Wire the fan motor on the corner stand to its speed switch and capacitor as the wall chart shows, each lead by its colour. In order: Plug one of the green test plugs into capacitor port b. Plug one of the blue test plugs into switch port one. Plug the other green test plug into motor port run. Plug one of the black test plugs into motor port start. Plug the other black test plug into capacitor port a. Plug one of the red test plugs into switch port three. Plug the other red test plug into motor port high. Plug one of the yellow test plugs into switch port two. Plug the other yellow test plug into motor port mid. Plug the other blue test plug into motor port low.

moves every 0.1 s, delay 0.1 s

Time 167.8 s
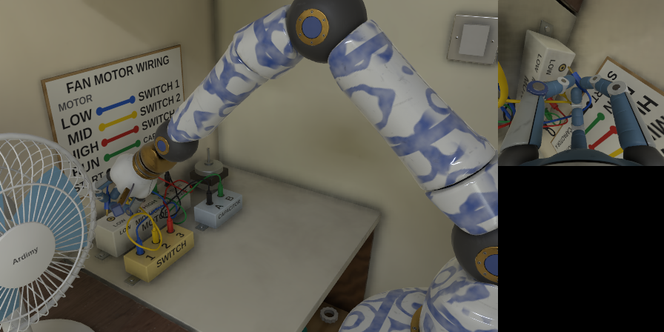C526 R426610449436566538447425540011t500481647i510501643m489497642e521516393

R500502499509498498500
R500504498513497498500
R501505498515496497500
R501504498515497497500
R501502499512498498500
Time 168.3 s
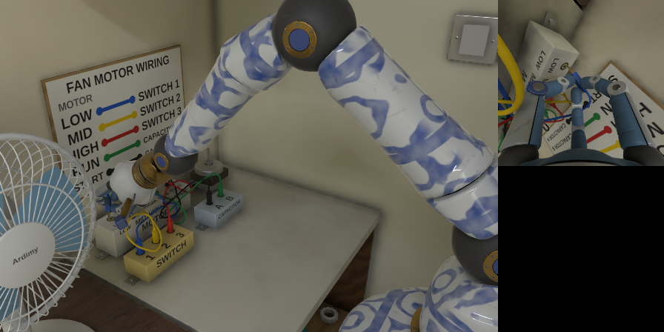C526 R427612448436561546443422524011t500481647i510501643m489497642e515518385

R500502499509499499500
R500501500505499499500
hold
R501500500501500500500
R500500500
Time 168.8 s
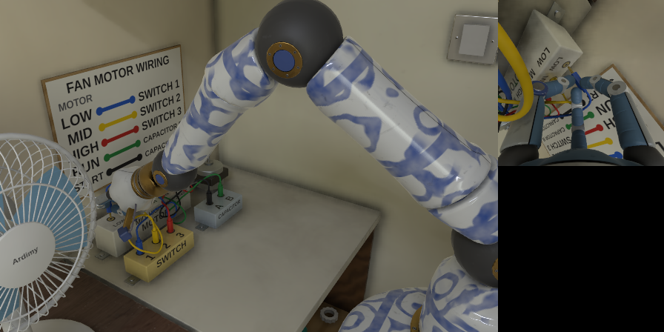C526 R427612448436556552441420512011t500481647i510501643m489497642e511520378

hold
hold
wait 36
R500500500
R500502500
R500503501
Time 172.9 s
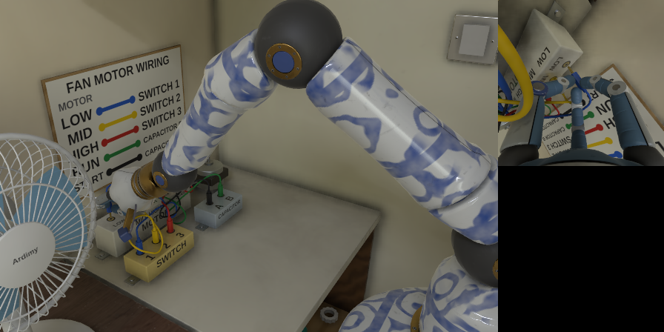C526 R427612448436555553441420511011t500481647i510501643m489497642e511520378

R500504502
R500503502
R499502502
R499501503
R499501504
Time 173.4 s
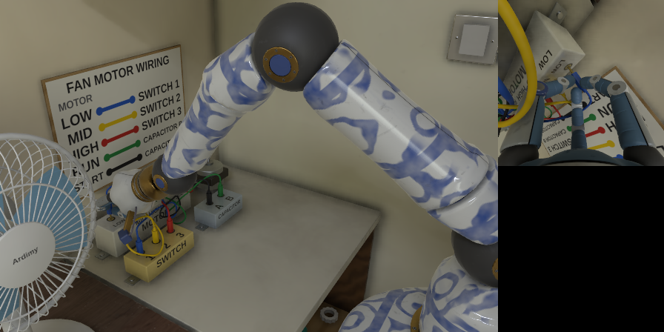C526 R426614449436555553441420511011t500481647i510501643m489497642e510521379

R499501503
R500503501
R500505499
R500505499
R500504500
